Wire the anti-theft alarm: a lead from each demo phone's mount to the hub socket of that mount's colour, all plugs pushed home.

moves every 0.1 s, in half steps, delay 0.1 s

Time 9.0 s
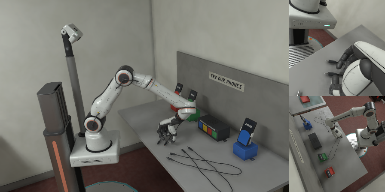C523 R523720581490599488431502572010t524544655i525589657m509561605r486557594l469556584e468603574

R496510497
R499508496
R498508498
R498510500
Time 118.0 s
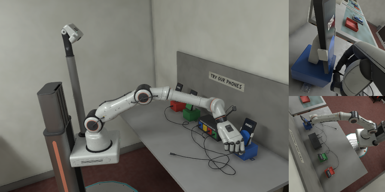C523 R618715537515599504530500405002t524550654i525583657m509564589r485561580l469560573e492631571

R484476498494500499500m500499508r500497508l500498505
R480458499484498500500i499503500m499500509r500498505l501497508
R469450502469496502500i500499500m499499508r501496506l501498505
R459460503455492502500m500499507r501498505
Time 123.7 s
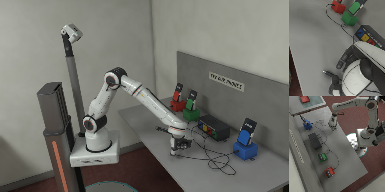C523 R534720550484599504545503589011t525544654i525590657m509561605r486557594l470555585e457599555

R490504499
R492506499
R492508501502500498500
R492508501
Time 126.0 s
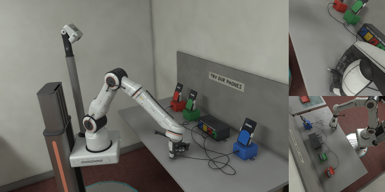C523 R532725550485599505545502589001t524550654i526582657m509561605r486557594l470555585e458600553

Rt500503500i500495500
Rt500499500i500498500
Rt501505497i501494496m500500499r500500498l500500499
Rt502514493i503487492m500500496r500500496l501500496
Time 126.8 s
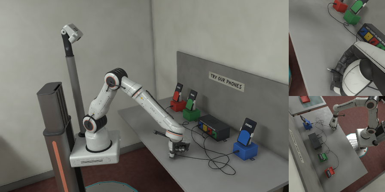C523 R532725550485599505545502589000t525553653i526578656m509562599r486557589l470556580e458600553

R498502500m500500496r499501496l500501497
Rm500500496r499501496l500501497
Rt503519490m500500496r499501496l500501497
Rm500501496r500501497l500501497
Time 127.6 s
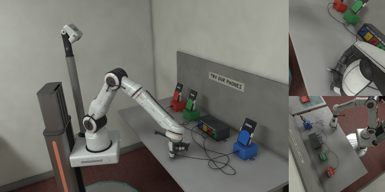C523 R532725550485599505545502589000t525553654i527577656m509563590r486559580l469559573e457599554

R499460520499522492500m500500499r499502499
R500456532499536492500
R501466540501546494500
R500474544501552494500
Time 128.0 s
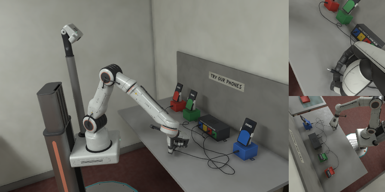C523 R533718556491599507563500578000t525553654i527577656m509564589r485561579l469559572e446592561

R502480547503552496500
R502484549504550497500
R503486555505550495500
R502486565505550495500
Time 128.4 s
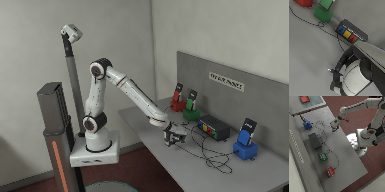C523 R534714566497599512588497548000t525553654i527577656m509564589r485561579l469559572e432586570

R502486575505550495500
R505488585505548495500
R506490590507546495500
R506492594509544495500
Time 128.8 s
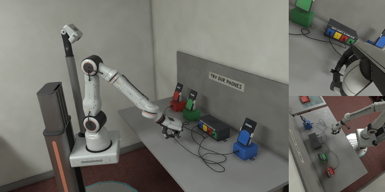C523 R535711583505599515599493512000t525553654i527577656m509564589r485561579l469559572e420584577

R506492594509542495500
R507494598508540497500
R510492596508540499500
R510494594508540499500
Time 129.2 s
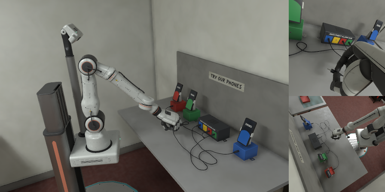C523 R537710604513597519597491479000t525553654i527577656m509564589r485561579l469559572e419584579

R510498592510542499500
R512502590508544499500
R513502584508548499500
R510502574508548499500
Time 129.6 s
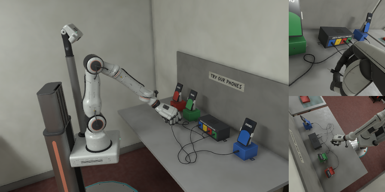C523 R539710624520596519585493447000t525553654i527577656m509564589r485561579l469559572e429586587

R512504564508548499500
R513506556508548501500
R513508552508548501500
R516508550508546499500
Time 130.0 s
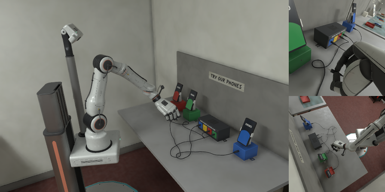C523 R542711639528595516559496419000t525553654i527577656m509564589r485561579l469559572e440591600

R518512545506540499500
R522516535504528501500
R517514522504516501500
R509506507
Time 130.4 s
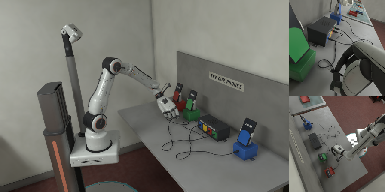C523 R546715648532594511535499406000t525553654i527577656m509564589r485561579l469559572e448598611

hold
hold
R498498498500500500500
hold
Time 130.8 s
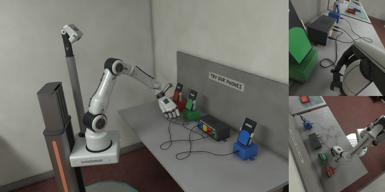C523 R546715648532594511534500406000t525553654i527577656m509564589r485561579l469559572e449598611

hold
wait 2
R501496496
R501496494
hold
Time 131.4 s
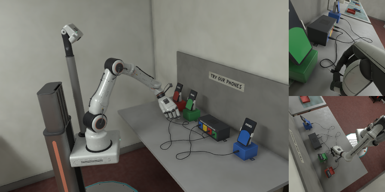C523 R547715648532594511534500406000t525553654i527577656m509564589r485561579l469559572e449598611

hold
hold
R506498503499502504500
R513500508497502510500
R523500511494502517500
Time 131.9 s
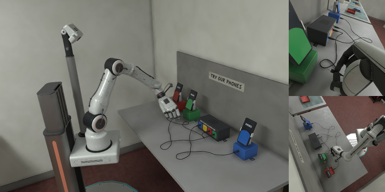C523 R548715649530595510533500406000t525553654i527577656m509564589r485561579l469559572e451600612

R529500512493504521500
R532500514496504518500
R531500512496502512500
R523498509
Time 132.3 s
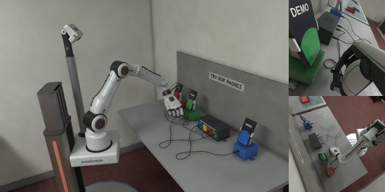C523 R553716652516598505530500405000t525553654i527577656m509564589r485561579l469559572e459607617

R515498506
R508498503
hold
hold
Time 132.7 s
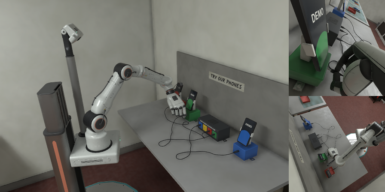C523 R556716653515599505530500405000t525553654i527577656m509564589r485561579l469559572e461609618

hold
R500496500
R502496500
R506498503
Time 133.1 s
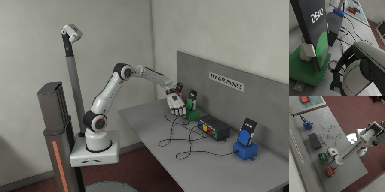C523 R557716653515599505531500405000t525553654i527577656m509564589r485561579l469559572e461609618

R508498503
R508498503
R506498501
R504498499
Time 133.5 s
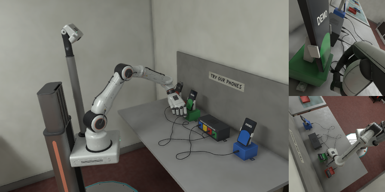C523 R558716654515599505531500405000t524553654i527577656m509564589r485561579l469559572e462611619

R504496499
hold
Rt505520490
hold
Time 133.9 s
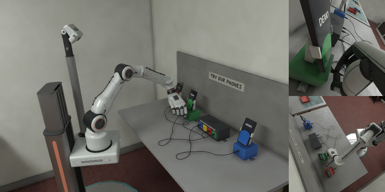C523 R559716654515599505531500405000t524553654i527578657m509564589r485561579l469559572e462611619

hold
R504496501
R508496503
R512496504
R512496504
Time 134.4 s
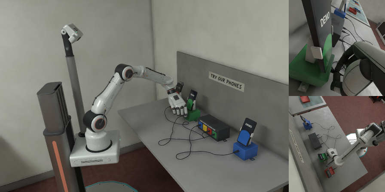C523 R559716655515599505530500405000t524553654i527578657m509564589r485561579l469559572e463612619

R513496506
R515496506
R517496506
R517496506
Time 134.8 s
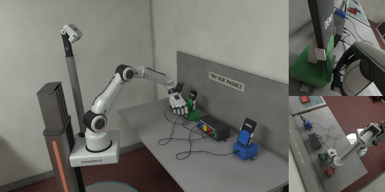C523 R561716655515599505530500405000t523553654i527578657m509564589r485561579l469559572e464613620

Rt505519490
hold
hold
R508496503
R502496500
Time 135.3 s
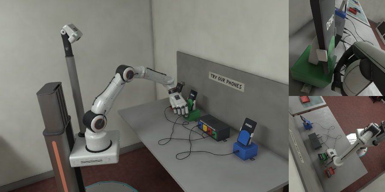C523 R561716655516599505530500405000t522554654i527578657m509564589r485561579l469559572e464613620

R496496497
R494496497
R494496497
hold
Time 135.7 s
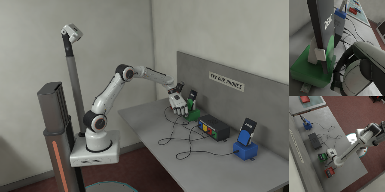C523 R560716655516599505531500405000t524553654i527578657m509564589r485561579l469559572e463612619

hold
R498496500t501510495i501490494
R500496500t499500500i500499500
Rt500499500i500501500
R496498497t501498500i501501500
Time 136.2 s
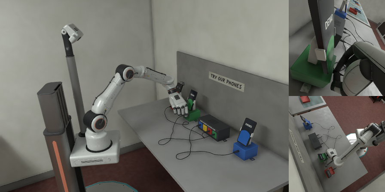C523 R560715655515599505531500405000t523552654i526579657m509564589r485561579l469559572e463612619

R494498497t501498499i501502499
R492498497t500497500i500502500
R491498495t500492500i498510499m500499506r500500504l501498504
R491496495m500499508r500498505l500498505
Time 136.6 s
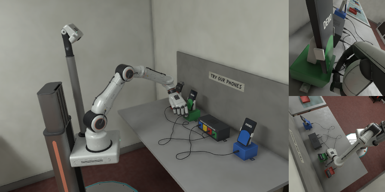C523 R559715655515599505531500405002t524549654i527582657m509564589r485561580l469559572e462611619

R493480495t500496501m500499508r500497510l501498508
R491462495m500500509l501499506
R479444491m500500508r500500505l500500504
R466432485501500496500m500500506r500500503l500500502
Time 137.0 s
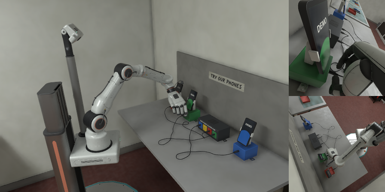C523 R558710654516599505531500405011t524544655i525590656m509562601r486558590l469556581e459607617

R454426480503500490500i500499500r500500503l501500502
R449430475504500484500
R445440475504500482500r500499502l501500502
R445450477506500483500l500499501
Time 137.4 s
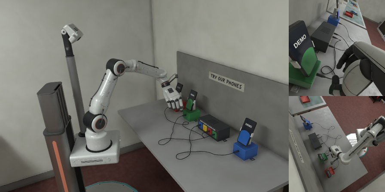C523 R548695650525597508531500405011t524544655i525590656m509562605r486558593l470556583e445595607

R454460478504502488500l500499501
R466472481501502494500
R481488491
Rl501500500
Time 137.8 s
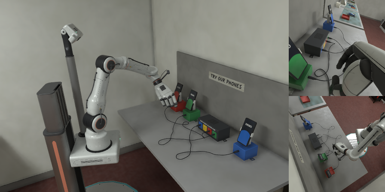C523 R541688646532594511531500405011t524544655i525590656m509562605r486557594l469555584e437590601

hold
hold
hold
hold
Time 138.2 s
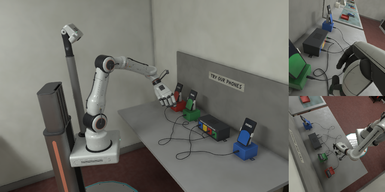C523 R540688646532594510530500405011t524544655i525590656m509562605r486557594l470555584e437590601

hold
hold
hold
hold
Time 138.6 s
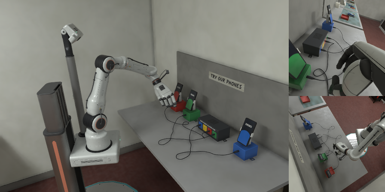C523 R540688646532594510530500405011t524544655i525590656m509562605r486557594l470555584e437590601

hold
hold
hold
hold
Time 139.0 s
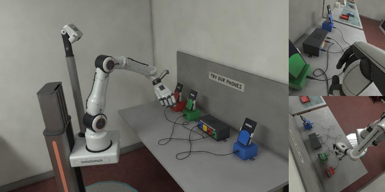C523 R540688646532594510530500405011t524544655i525590656m509562605r486557594l470555584e437590601

done
